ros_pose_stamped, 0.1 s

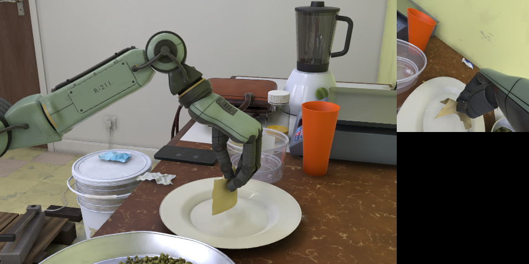R 605 -235 90, 1 0 -100, 66 -75 1, 0, tips 19 46 149, 27 60 150, 5 58 150, -16 59 146. Camera 174 -873 460, 45 82 -34, 87 -48 -1
pose: {position: {x: 0.6051, y: -0.2347, z: 0.0905}, orientation: {x: 0.935, y: 0.355, z: 0.003, w: 0.003}}
gripper: {position: 0.0000}
thumb: {thumb_x: 0.0190, thumb_y: 0.0457, thumb_z: 0.1494}
index: {index_x: 0.0266, index_y: 0.0603, index_z: 0.1501}
middle: {middle_x: 0.0048, middle_y: 0.0578, middle_z: 0.1495}
ring: {ring_x: -0.0161, ring_y: 0.0587, ring_z: 0.1458}

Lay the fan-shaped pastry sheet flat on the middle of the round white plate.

pose: {position: {x: 0.5949, y: -0.2280, z: 0.0614}, orientation: {x: 0.935, y: 0.356, z: 0.000, w: -0.001}}
gripper: {position: 0.0003}
thumb: {thumb_x: 0.0237, thumb_y: 0.0825, thumb_z: 0.1327}
index: {index_x: 0.0257, index_y: 0.0378, index_z: 0.1404}
middle: {middle_x: 0.0061, middle_y: 0.0489, middle_z: 0.1447}
ring: {ring_x: -0.0161, ring_y: 0.0595, ring_z: 0.1457}
